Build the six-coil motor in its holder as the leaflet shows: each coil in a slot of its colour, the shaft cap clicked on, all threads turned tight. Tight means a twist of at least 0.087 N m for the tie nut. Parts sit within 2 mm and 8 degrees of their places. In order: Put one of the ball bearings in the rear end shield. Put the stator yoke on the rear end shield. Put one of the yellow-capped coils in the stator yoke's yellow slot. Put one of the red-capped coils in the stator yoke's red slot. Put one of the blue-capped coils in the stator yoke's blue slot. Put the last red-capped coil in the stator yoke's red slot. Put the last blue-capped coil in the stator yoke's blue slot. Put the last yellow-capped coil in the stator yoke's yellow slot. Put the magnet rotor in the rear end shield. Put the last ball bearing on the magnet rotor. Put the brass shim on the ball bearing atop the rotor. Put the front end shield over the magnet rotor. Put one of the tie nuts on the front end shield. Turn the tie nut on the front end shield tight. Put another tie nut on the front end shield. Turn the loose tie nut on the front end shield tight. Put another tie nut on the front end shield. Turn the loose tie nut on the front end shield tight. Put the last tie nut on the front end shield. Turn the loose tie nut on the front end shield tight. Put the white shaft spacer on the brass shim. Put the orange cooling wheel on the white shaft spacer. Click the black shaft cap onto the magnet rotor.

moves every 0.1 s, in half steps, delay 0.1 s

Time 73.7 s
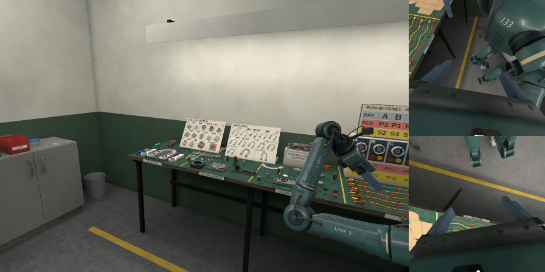C513 R732592422500600499400500500110e800550397 L635573418567570475456511411110e575602410

L470564573507484525500e466476461
L465564569509486526500e466470459
L460564563509490528500e474468467
L457560560508492529500e485470481
L458556557507492531500e491470489
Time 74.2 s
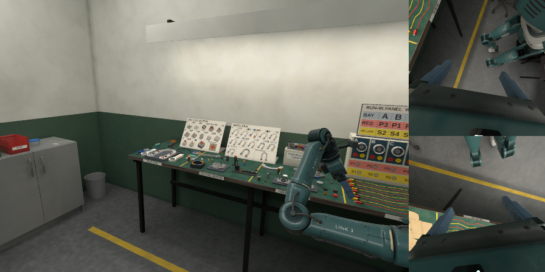C513 R731592422500600499400500500110e800551397 L628589434553583486464508407110e566596400

L459552553507494533500e495470496
L459544548507494533500e501474504
L459536546508496536500e509480511
L462526543508498536500e511474514
L465518542510498536500e511466514
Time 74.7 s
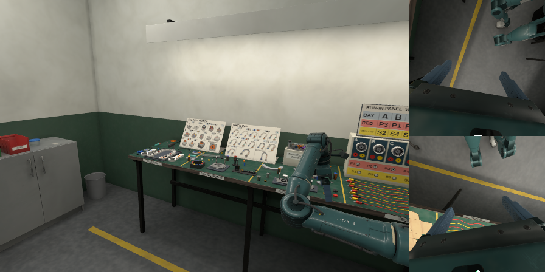C513 R731592422500600499400500500110e800550397 L616603449523597494466502406110e566589400

L469508535509498532500e508468509
L474500526507500527500e507470506
L483498516505500518500e505478504
L492500506
hold
